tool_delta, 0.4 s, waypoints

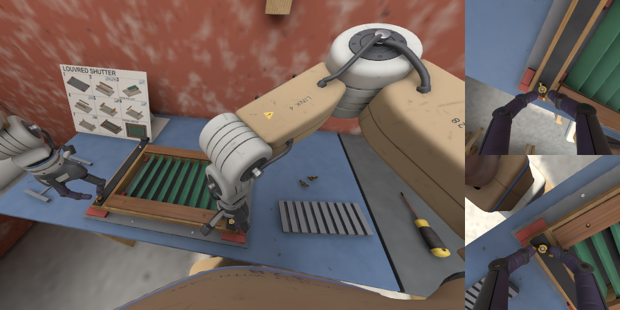R -1 457 146, 0 100 0, -74 0 68, 20, tips 0 -18 146, 0 18 147. L -425 439 216, 0 100 0, 94 0 34, 15, tips 0 17 146, 0 -15 146. Base. Camera 528, 0 76 65, 100 0 0

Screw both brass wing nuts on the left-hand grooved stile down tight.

R500501500500500501485t500507498i500495499 L500500500500500387502t500501500i500499500 B500500500
